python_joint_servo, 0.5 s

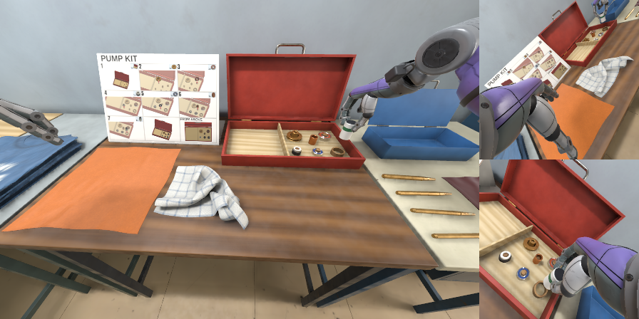R joints 129 57 -77 85 79 -69 18, 647 -298 922, 0 -1 -100, 98 19 0, 23, tips 15 28 124, 24 65 125, 6 66 125, -10 43 56. L joints 144 101 -71 122 108 -85 0, 378 369 995, 0 0 -100, -91 42 0, 96, tips 15 12 123, 21 -106 124, 4 -106 125, -13 -107 122. Torso joints 263. Base. Head 3 41. Camera 212 4 1153, 75 4 -66, 5 -100 0
right.servo_j([2.244, 0.991, -1.349, 1.485, 1.372, -1.213, 0.314])
right.gripper.move(0.023)
right.move_thumb(0.015, 0.028, 0.124)
right.move_index(0.024, 0.065, 0.125)
right.move_middle(0.006, 0.066, 0.125)
right.move_ring(-0.010, 0.043, 0.056)
left.servo_j([2.507, 1.765, -1.241, 2.125, 1.877, -1.478, 0.007])
left.gripper.move(0.096)
left.move_thumb(0.015, 0.012, 0.123)
left.move_index(0.021, -0.106, 0.124)
left.move_middle(0.004, -0.106, 0.125)
left.move_ring(-0.013, -0.107, 0.122)
torso.move(0.263)
base.move(0.000, 0.000, 0.000)
head.move(0.052, 0.721)

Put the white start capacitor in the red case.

right.servo_j([2.236, 0.987, -1.354, 1.467, 1.374, -1.208, 0.306])
right.gripper.move(0.008)
right.move_thumb(0.016, 0.042, 0.120)
right.move_index(0.023, 0.058, 0.123)
right.move_middle(0.006, 0.059, 0.123)
right.move_ring(-0.010, 0.042, 0.056)
left.servo_j([2.507, 1.764, -1.240, 2.125, 1.877, -1.480, 0.007])
